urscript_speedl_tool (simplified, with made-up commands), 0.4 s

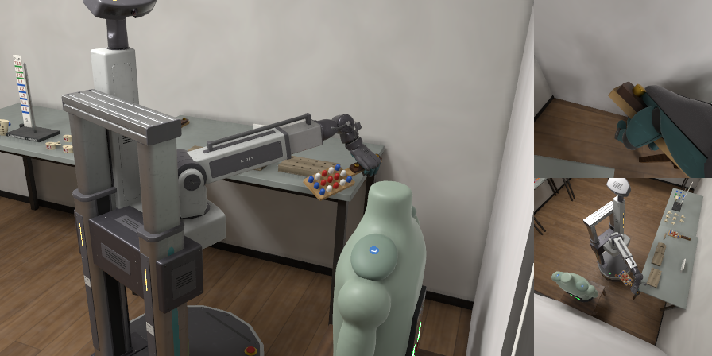R 392 812 1900, 8 96 28, 79 11 -60, 0, tips 17 46 112, 19 31 75, 5 29 74, -6 28 67, -15 22 67. Base. Camera 1673, 1 40 92, 100 -2 0

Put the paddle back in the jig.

speedl(in_tool([0.069, -0.296, 0.001, 0.04, -0.27, -0.96]), a=5)
rq_move(255)
set_thumb([0.000, 0.000, 0.000])
set_index([0.000, 0.000, 0.000])
set_middle([0.000, 0.000, 0.000])
set_ring([0.000, 0.000, 0.000])
set_little([0.000, 0.000, 0.000])
set_base([0.000, 0.000, 0.000])
